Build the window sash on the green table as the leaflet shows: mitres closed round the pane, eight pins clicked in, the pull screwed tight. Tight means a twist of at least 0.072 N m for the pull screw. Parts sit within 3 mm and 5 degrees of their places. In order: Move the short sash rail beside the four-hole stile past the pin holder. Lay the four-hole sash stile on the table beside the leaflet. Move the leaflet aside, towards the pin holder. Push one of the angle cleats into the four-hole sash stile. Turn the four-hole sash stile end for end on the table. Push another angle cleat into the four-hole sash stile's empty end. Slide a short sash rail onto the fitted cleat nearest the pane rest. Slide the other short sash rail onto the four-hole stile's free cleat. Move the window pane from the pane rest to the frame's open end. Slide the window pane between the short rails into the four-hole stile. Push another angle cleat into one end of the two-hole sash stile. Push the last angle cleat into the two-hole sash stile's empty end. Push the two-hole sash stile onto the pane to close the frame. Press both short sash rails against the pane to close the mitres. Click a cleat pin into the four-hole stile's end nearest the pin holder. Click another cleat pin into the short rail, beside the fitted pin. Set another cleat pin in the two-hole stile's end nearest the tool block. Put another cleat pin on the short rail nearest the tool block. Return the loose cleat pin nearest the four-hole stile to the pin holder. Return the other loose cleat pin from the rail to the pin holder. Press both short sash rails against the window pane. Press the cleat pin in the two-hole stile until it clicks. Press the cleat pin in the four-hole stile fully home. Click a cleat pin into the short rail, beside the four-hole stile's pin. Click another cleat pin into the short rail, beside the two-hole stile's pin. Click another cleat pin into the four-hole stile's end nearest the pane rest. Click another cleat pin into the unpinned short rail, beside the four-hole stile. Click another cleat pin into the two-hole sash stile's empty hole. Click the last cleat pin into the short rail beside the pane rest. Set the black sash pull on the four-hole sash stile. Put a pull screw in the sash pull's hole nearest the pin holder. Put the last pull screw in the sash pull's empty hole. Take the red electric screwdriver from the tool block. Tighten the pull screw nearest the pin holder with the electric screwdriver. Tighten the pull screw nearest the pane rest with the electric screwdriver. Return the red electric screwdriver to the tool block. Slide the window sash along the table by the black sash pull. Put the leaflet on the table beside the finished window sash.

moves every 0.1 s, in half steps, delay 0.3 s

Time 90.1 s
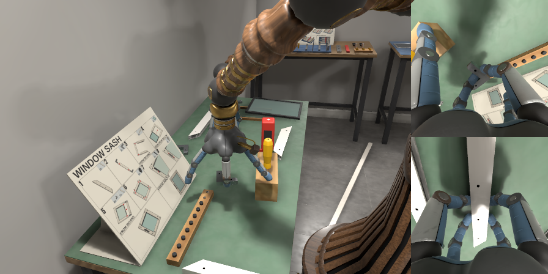C527 R516658563501600502555501416051t500464677i535503678m503535677r466498677e597546614 L510637450500600499488499401013t500515678i627500672m500483678r382500676e548504371

Rt502513494 L481494621500566500500
Rt502513494 L479506622501540502500
Rt502513494 L479518618501508502500e450540599
Rt502513494 L482532597501466502500e461548588
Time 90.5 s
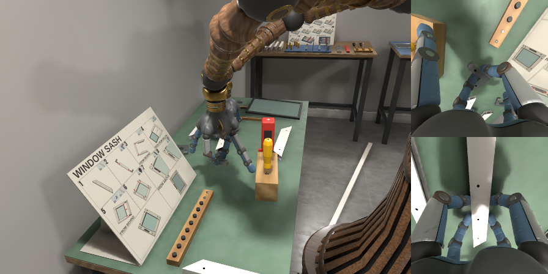C527 R516658563501600502555502416051t500464678i535503678m503535677r466498677e597545613 L506635477500600499434500425013t500515678i627500672m500483678r384500677e531503392

Rt502513494e492502490 L486540579501434502500
Rt502513494 L490544562503426501500
Rt502513494 L491544549501432502500
Rt502513494 L498546533501454502500
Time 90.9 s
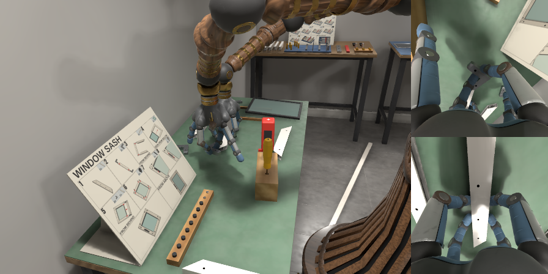C527 R516658563501600502555501416051t500464677i535503678m503535677r466498677e597546614 L501641500500600499439499421013t500515678i627500672m500483678r384500677e520511414

Rt502513494 L502540523501480504500
Rt502513494 L504524511501494502500
Rt502513494
Rt502513494
